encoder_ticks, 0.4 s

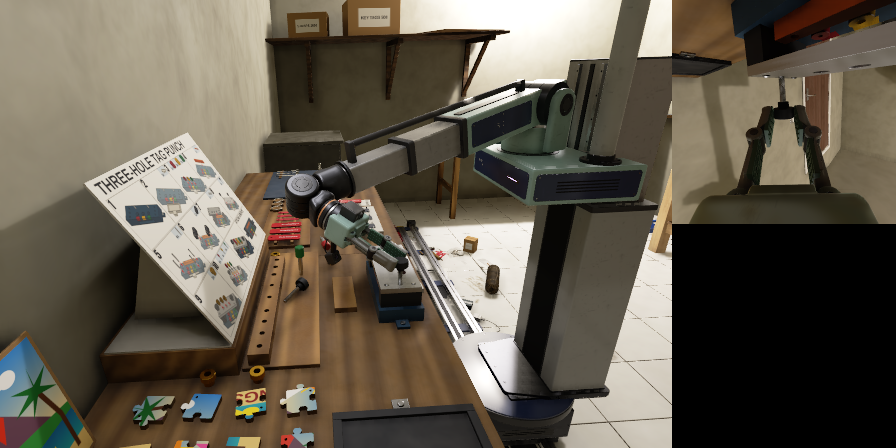R joints -27 79 132 134 63 -108 72, 522 455 119, -72 59 -36, -64 -77 2, 25. Torso joints 687. Base. Camera 648 1079 443, -3 -93 -37, -100 5 -3
1744,2950,132,134,2768,822,2867,25,687,0,0,2048

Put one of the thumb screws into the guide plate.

1743,2931,134,136,2760,831,2849,16,687,0,0,2048
